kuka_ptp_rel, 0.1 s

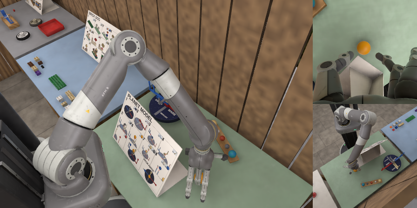R joints -40 60 -47 116 56 46 59, 519 -15 854, -3 -5 -100, -56 -82 5, 63, tips 0 -44 175, 30 124 157, 0 42 178, -30 124 157. Torso joints 860. Base. Camera 267 -456 1881, 15 65 -75, 94 -32 -9

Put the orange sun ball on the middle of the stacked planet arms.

PTP_REL {A1 -0.02, A2 -0.04, A3 0.00, A4 0.07, A5 0.04, A6 -0.04, A7 -0.03}
GRIP(63.7)
